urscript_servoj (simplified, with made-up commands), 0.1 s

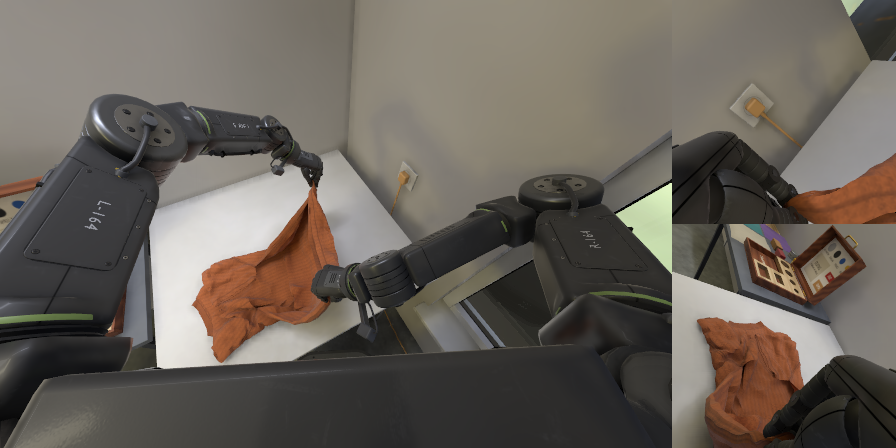R joints 73 35 -110 143 -151 58 -128, 267 6 1030, 0 0 -100, 36 93 0, 0, tips 11 30 105, 18 43 106, 3 43 106, -11 39 102, -24 39 92. L joints 97 9 -141 55 -5 40 99, 618 39 1031, 0 0 -100, -19 98 0, 0, tips 14 -32 106, 20 -45 106, 2 -39 106, -11 -38 102, -23 -40 92. Torso joints 880. Base. Head -3 56. Camera 126 -4 1537, 55 -3 -83, -5 -100 0
right: servoj([1.2756, 0.6165, -1.9148, 2.4879, -2.6278, 1.0198, -2.2364])
right: rq_move(254)
right: set_thumb([0.011, 0.030, 0.105])
right: set_index([0.018, 0.043, 0.106])
right: set_middle([0.003, 0.043, 0.106])
right: set_ring([-0.011, 0.039, 0.102])
right: set_little([-0.024, 0.039, 0.092])
left: servoj([1.6897, 0.1643, -2.4603, 0.9516, -0.0793, 0.6944, 1.7286])
left: rq_move(255)
left: set_thumb([0.014, -0.032, 0.106])
left: set_index([0.020, -0.045, 0.106])
left: set_middle([0.002, -0.039, 0.106])
left: set_ring([-0.011, -0.038, 0.102])
left: set_little([-0.023, -0.040, 0.092])
set_torso([0.880])
set_base([0.000, 0.000, 0.0000])
set_head([-0.0521, 0.9799])

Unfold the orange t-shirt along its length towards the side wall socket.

right: servoj([1.2597, 0.6890, -1.9420, 2.4859, -2.6647, 0.9748, -2.2580])
right: rq_move(255)
right: set_thumb([0.015, 0.052, 0.097])
right: set_index([0.017, 0.032, 0.102])
right: set_middle([0.004, 0.038, 0.103])
right: set_ring([-0.010, 0.039, 0.102])
left: servoj([1.6723, 0.1544, -2.4711, 0.9519, -0.0746, 0.6281, 1.7858])
left: set_thumb([0.014, -0.056, 0.097])
left: set_index([0.017, -0.032, 0.102])
left: set_middle([0.004, -0.033, 0.102])
left: set_little([-0.023, -0.040, 0.091])
set_base([0.000, 0.000, -0.0003])
